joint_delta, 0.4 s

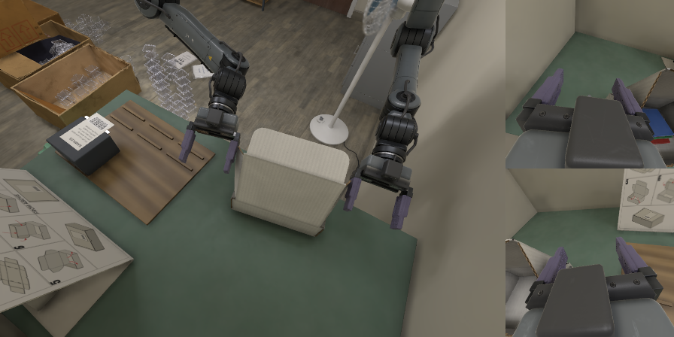R joints 3 36 -60 107 61 -30 22, 487 -218 995, 95 -13 -29, -14 -99 0, 94. L joints -7 14 -16 100 -2 -16 12, 564 161 993, 92 -26 -29, -27 -96 0, 94. Torso joints 580. Base. Camera 770 -116 1457, -52 2 -85, -10 99 8

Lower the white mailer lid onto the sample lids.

R503447491501532501437501 L480475473529537483463501
